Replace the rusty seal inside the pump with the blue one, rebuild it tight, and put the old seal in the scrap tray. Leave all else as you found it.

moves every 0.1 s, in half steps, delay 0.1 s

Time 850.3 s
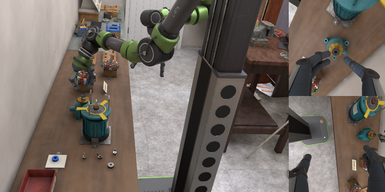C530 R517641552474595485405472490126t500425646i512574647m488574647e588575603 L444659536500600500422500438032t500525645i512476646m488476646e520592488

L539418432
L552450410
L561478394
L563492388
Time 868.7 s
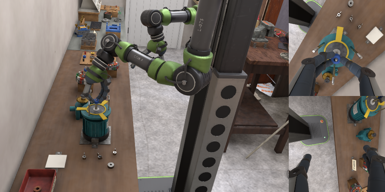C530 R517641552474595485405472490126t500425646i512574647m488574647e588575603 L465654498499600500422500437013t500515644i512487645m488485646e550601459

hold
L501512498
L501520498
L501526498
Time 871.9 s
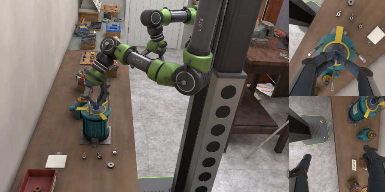C530 R517641552474595485405472490126t500425646i512574647m488574647e588575603 L465657498500600500421500438007t500512644i512488646m488489646e550601459

L500504500t500499500i500501500m500501500
L500510500t500495498i500503499m500503499
L503516500t500492497i500503499m500504498
L503520500t500494497i500503499m500503498
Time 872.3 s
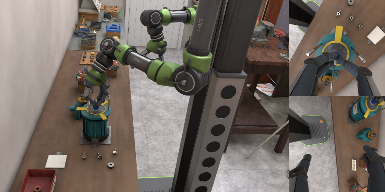C530 R517641552474595485405472490126t500425646i512574647m488574647e588575603 L465658497500600500422500438000t500509643i512493644m488493644e550601459

L503522500t500495499i500501500m500502500
L504524501t500497500i500499501m500500501
L504524501t500501501i500495502m500496502
Li500495503
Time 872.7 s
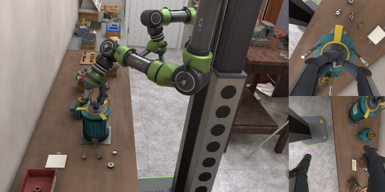C530 R517641551474595485405472490126t500425646i512574647m488574647e588574603 L464660497499600500422500438000t500508643i512496642m488497643e549601459

hold
Lt500499500m500495503
Lt500497500i500496503m500497503
Lt500497499i500497502m500497502
L504514501t500498500i500495503m500496503
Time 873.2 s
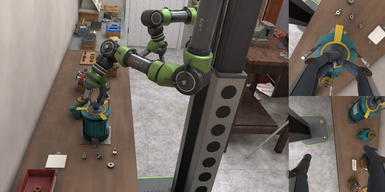C530 R517641552473595485405472490126t500425646i512574647m488574647e588575603 L464660497499600500422499438000t500508643i512496642m488497642e549601460

L504506501t500506502i500489504m500489504
L504490501t500514503i500482505m500481505
L503472500t500517503i500479505m500478505
L503456500i500480504m500479504
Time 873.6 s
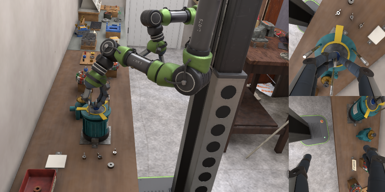C530 R517641552474595485405472490126t500425646i512574647m488574647e588575603 L464660497499600500422500438004t500514644i512492643m488493643e550601459

L503444500i500490501m500490501
L503440500i500497500m500497500
L500434500i500501500
L490440517m500501500
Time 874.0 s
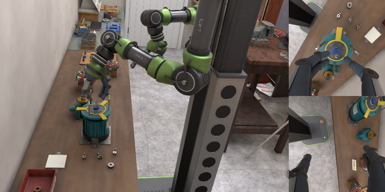C530 R517641552474595485405472490126t500425646i512574647m488574647e588575603 L465649498500600500421500438034t500525646i512474647m488474647e550601459

L474456547
L457476577
L447490595
L445496601
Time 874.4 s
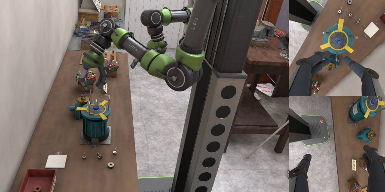C530 R517641552474595485405472490126t500425646i512574647m488574647e588575603 L460642507500600500421500438033t500525646i512475647m488475647e543600464

L446498604
L448504600
L447514598
L456538582
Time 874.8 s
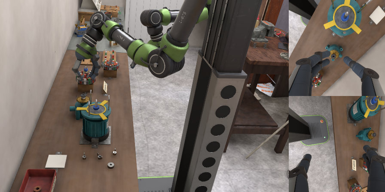C530 R517641552474595485405472490126t500425646i512574647m488574647e588575603 L449642526500600500422500438033t500525646i512475647m488475647e529597478

L468568558
L484594533
L493604513
L500594500502498501500
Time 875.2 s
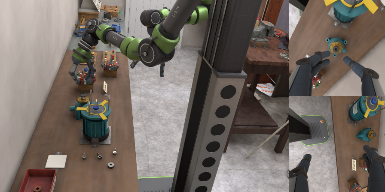C530 R517641552474595485405472490126t500425646i512574647m488574647e588575603 L444655536500600500421500438033t500525646i512475647m488475647e520592487

L503572495
L502542497
L501518498
hold
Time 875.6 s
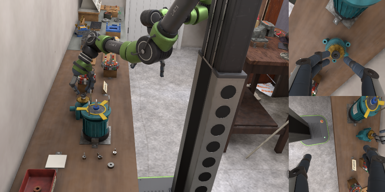C530 R517641552474595485405472490126t500425646i512574647m488574647e588575603 L444667536500600500422500437033t500525646i512475647m488475647e518590489

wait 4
L502498497
hold
hold
L502500497
hold
hold
L501518498
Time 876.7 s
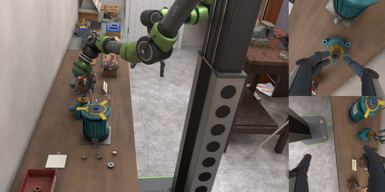C530 R517641552474595485405472490126t500425646i512574647m488574647e588575603 L444668536500600500422500437033t500525646i512475647m488475647e518591489

L500538500
L500542500
L503532500500502500500
L503516500
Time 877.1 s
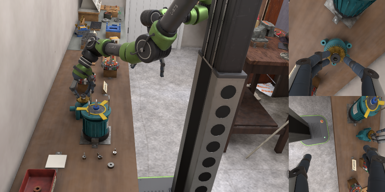C530 R517641552474595485405472490126t500425646i512574647m488574647e588575603 L444672536500600500422500437033t500525646i512475647m488475647e517589491

hold
L501500498
hold
hold
Lt500494500i500506500m500506500
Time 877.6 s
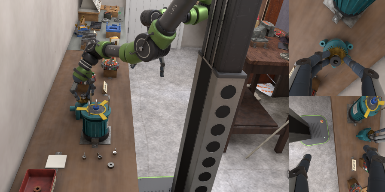C530 R517641552474595485405472490126t500425646i512574647m488574647e588575603 L444675536500600500422500438033t500525646i512475647m488475647e516589491

hold
Lt500494500i500506500m500506500
Lt500494500i500506500m500506500
Lt500494500i500506500m500506500
